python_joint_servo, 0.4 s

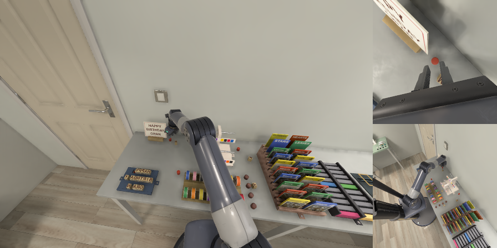R joints -27 67 42 10 58 -36, 654 341 66, 14 23 -96, 86 -51 0, 25. Torso joints 495. Base. Camera 26 163 730, 76 7 -65, 10 -100 0
arm.servo_j([-0.472, 1.170, 0.731, 0.172, 1.012, -0.637])
arm.gripper.move(0.025)
torso.move(0.495)
base.move(0.000, 0.000, 0.000)

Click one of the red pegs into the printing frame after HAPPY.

arm.servo_j([-0.477, 1.224, 0.699, 0.173, 0.992, -0.636])
arm.gripper.move(0.034)
